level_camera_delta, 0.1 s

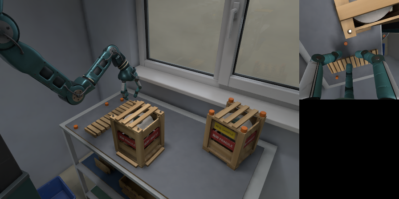R -127 539 906, 0 100 -10, -100 -1 -9, 38, tips 0 -29 153, 23 13 153, -23 13 153. Base. Camera 775, -2 53 85, 100 4 0

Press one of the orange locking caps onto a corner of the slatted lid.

R504565519500478503475t500513495i482490492m517490492 B500500500
